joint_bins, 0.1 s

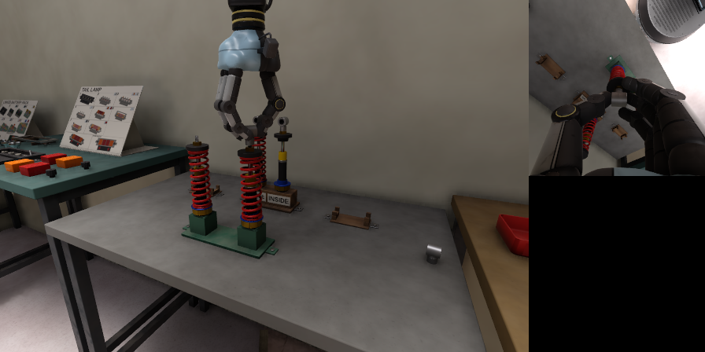R joints 32 27 39 113 -23 47 -115, 644 -15 271, 0 -1 -100, -69 72 -1, 19, tips 0 -19 174, 30 16 176, 0 24 178, -30 14 176. Torso joints 510. Camera 141 -244 343, 89 35 -30, 37 -93 0

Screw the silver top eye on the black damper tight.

122 127 119 127 134 127 159 7 128 129 128 128 128 128 128 127 128 128 128 128 128
